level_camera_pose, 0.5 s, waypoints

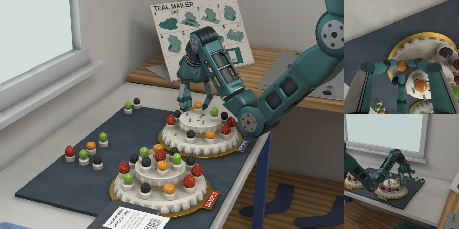R 68 602 1437, 0 100 0, 33 0 -94, 32, tips 0 -24 152, 21 12 152, -21 12 153. Base. Camera 684, 0 40 92, 100 -1 0
R517651609500600500533500406032t500500500i500500500m500500500 B500500500

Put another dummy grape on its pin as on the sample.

R499644619496600508545509411033
